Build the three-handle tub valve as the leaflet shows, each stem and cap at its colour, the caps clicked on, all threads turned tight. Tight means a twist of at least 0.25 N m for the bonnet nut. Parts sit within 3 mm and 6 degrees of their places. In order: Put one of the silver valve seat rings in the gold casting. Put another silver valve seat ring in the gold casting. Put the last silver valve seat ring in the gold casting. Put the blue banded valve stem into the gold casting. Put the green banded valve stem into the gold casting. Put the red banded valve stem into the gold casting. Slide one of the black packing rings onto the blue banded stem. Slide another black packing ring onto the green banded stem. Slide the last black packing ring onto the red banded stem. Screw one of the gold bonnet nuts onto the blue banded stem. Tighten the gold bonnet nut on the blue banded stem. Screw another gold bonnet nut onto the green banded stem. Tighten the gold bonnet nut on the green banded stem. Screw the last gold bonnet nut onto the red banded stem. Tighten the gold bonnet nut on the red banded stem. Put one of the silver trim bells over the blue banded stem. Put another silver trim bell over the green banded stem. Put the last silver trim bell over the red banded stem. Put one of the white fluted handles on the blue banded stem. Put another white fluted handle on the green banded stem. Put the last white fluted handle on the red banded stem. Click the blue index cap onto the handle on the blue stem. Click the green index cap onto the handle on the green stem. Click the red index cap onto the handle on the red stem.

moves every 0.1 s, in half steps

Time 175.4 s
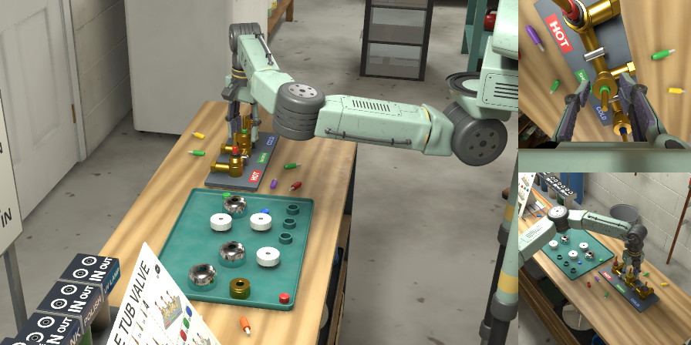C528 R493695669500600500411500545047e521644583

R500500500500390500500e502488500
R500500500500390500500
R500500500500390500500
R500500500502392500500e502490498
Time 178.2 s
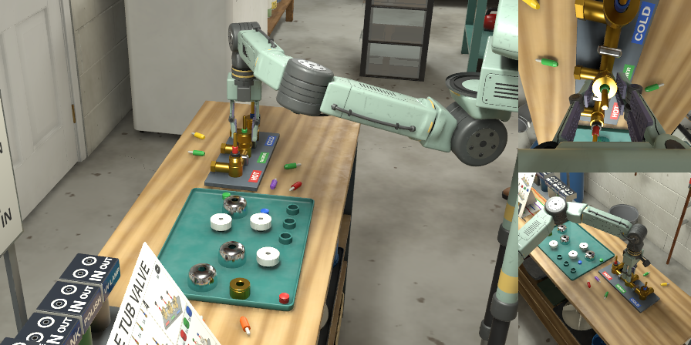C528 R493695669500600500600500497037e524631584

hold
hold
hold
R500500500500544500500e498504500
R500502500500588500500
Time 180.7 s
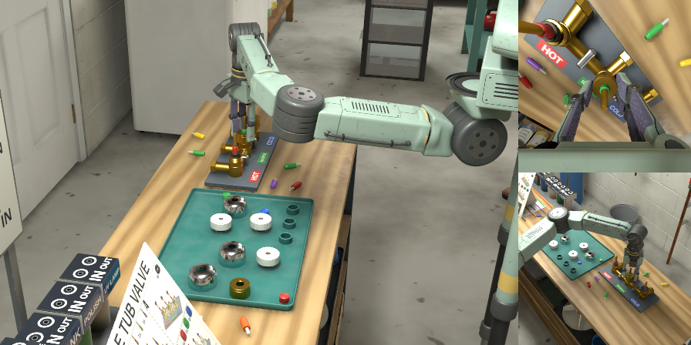C528 R493695669500600500450500587037e521645584

R498500498500608500500e500502500
R498500498500608502500
R498500498500610502500
R498500498500610500500e500508498
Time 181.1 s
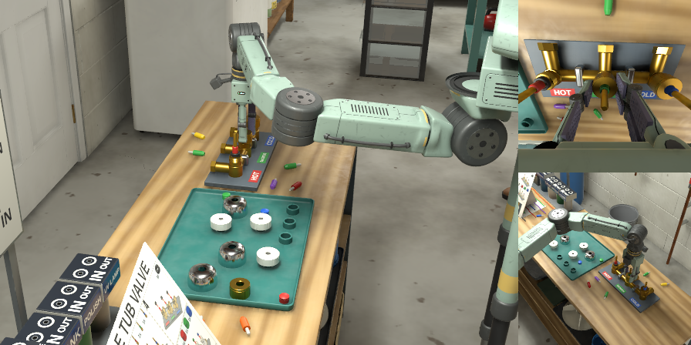C528 R493695669500600500527500596037e521647584

R498500498500608500500
R498500500500606500500e500502500
R498500500500592500500
R500500500500568502510
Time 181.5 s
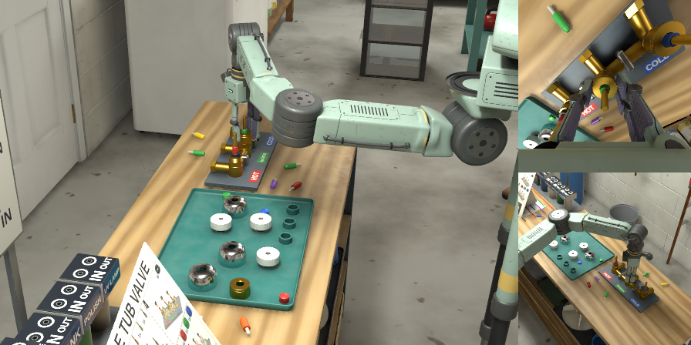C528 R493695669500600500582500557037e520648584

R500500500500538502500
R500500500500514500500
hold
hold
hold
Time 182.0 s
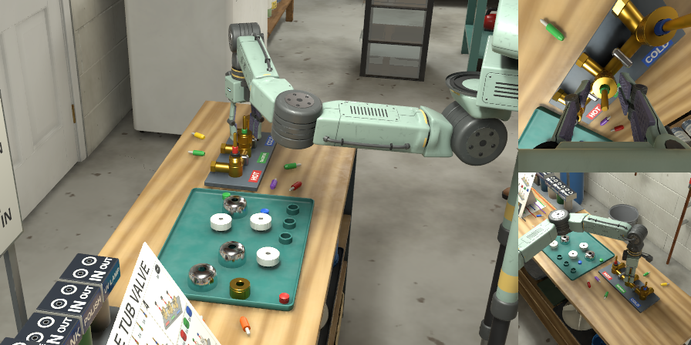C528 R493695669500600500588500547048e520648584

R500500500500456500500e502490498
R500500500500412500500
R500500498500392500500
R500500500500390500500e500496500
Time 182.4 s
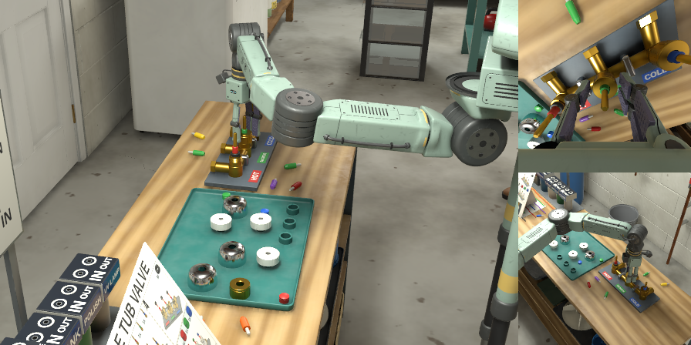C528 R493695669500600500563500578047e521648584

R500500500500390500500
R500500500500388500500e502488498
R500502500500392500500
R500500500500392500500e502492498
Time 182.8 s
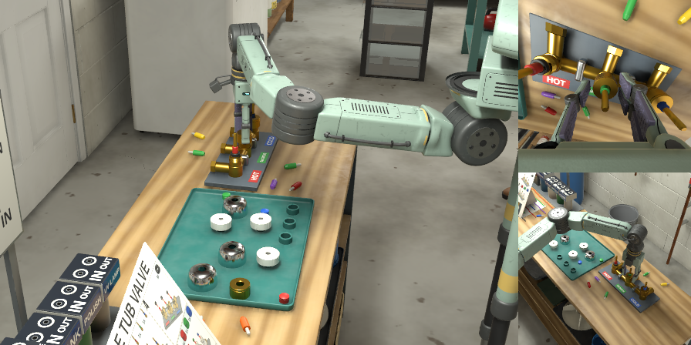C528 R493695669500600500479500598047e521646584

R500500500500390500500
R500500500500390500500e502492498
R500500500500388500500
R500498500500390500500e502486500
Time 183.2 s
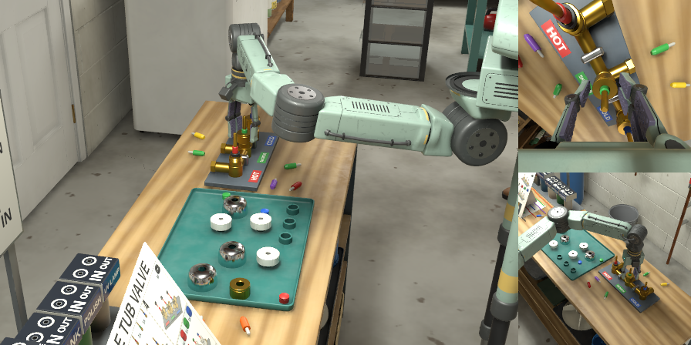C528 R493695669500600500415500553047e521645583

R500500500500390500500
R500500500500390500500e502488500
R500500500500392500500
R500498500500392500500e502488500
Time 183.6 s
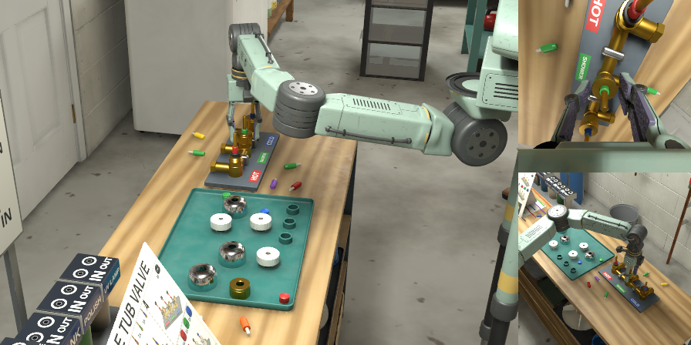C528 R493695669500600500401500487047e521642583

R500500500500390500500
R500500500500392500500e502486500
R500500500500390500500
R500500500500392500500e504486497
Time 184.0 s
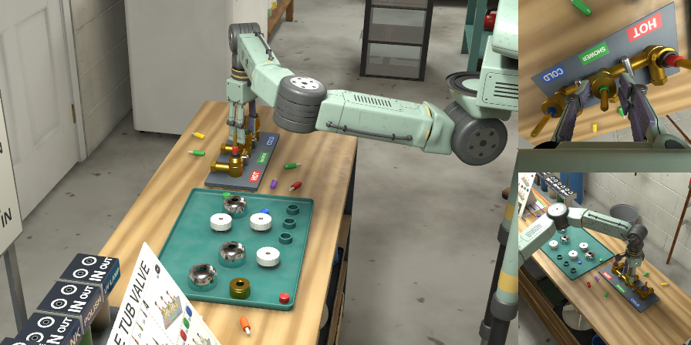C528 R493695669500600500448500414047e522640583

R500500500502392500500
R500500500500392500500e504484499
R500500500500390500500
R500500500500390500500e504480501
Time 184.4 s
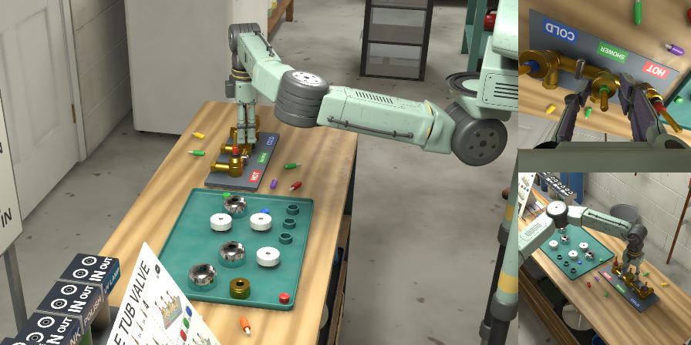C528 R493695669500600500525500403047e522637583

R500500500500392500500
R500500500500392500500
R500500500500392500500e504484501
R500500500500396500500
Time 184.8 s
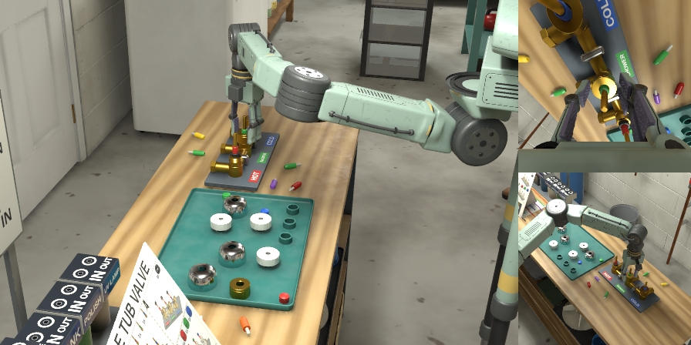C528 R493695669500600500586500449047e523634584

R500498500500410500500
R500498500500432500500e504486499
R500500500500462500500
hold
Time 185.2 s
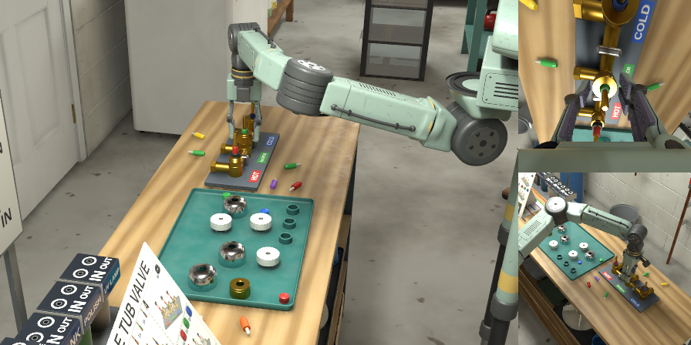C528 R493695669500600500600500497047e524631584

hold
R500500500500500500460
R500500500500500500460
R500500500500500500460
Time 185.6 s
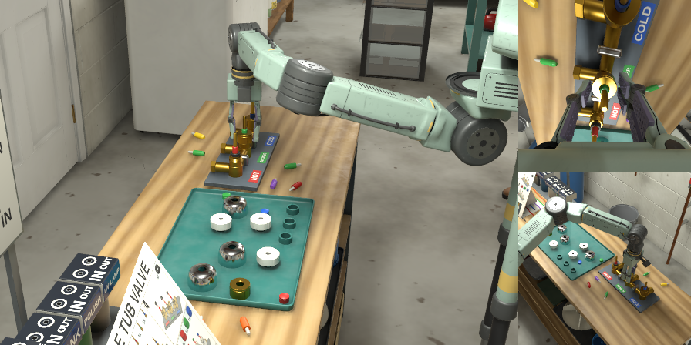C528 R493695669500600500600500498041e524631584

R498500500500500500460
R500500500
hold
hold
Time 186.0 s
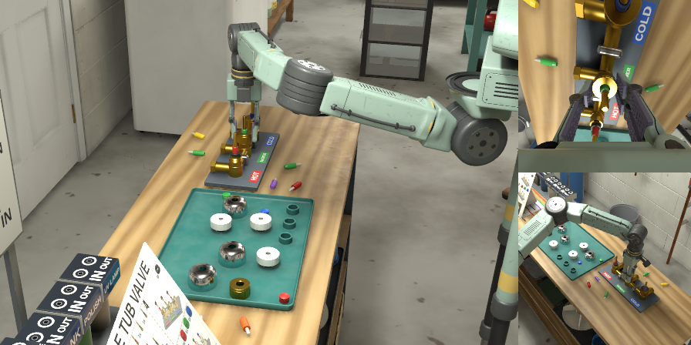C528 R493695669500600500600500498037e524631584

hold
R500500500500544500500
R500500500500588500500e497514496
R500500500500608500500
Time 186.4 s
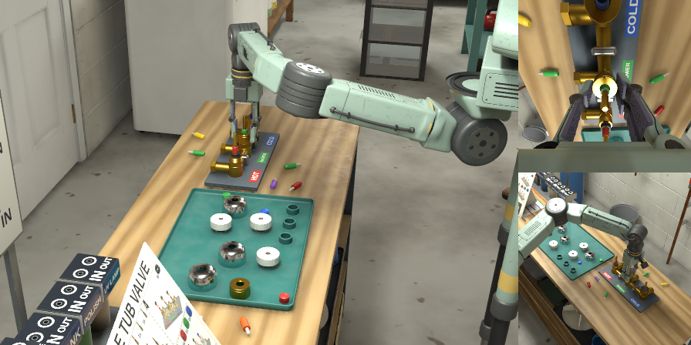C528 R493695669500600500595500468037e523633584

R500500500500610500500e496516499
R502500500500610500500
R502500500500610500500e497514496
R502500500500608500500
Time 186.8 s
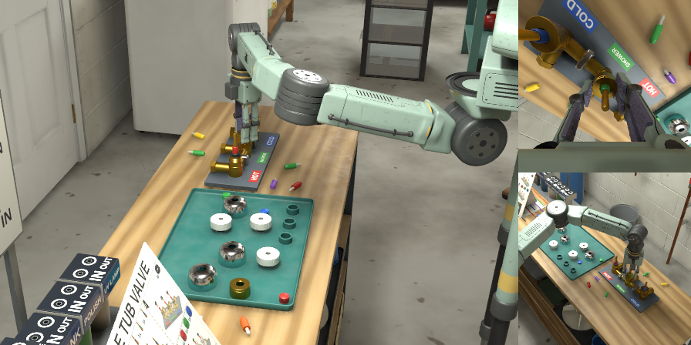C528 R493695669500600500544500410037e522636584

R502500498500610500500e497514496
R502500498500610500500
R502500498500610500500e497514496
R502500498500608498500
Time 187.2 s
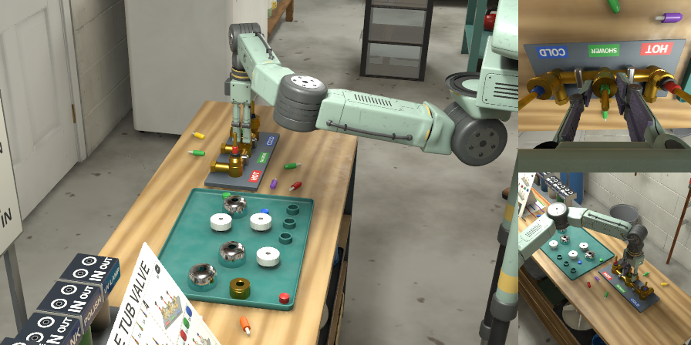C528 R493695669499600500467500405037e522640583

R502500498500610498500e498508500
R502500498500610498500
R502500498500608500500e498508500
R499500496500608500500
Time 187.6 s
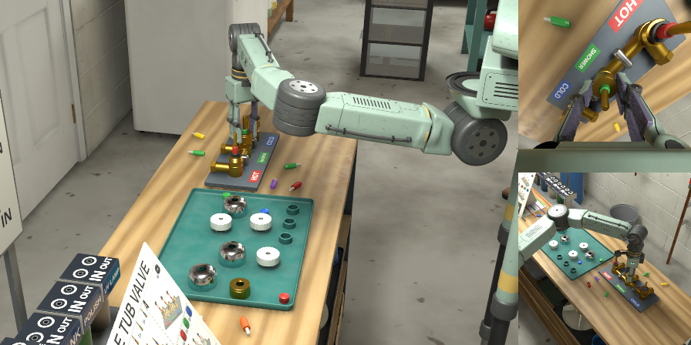C528 R493695669500600500410500457037e521642584

R499500496500610500500e498508500
R499500496500610500500
R499500496500610500500e498508500
R499500496498612500500
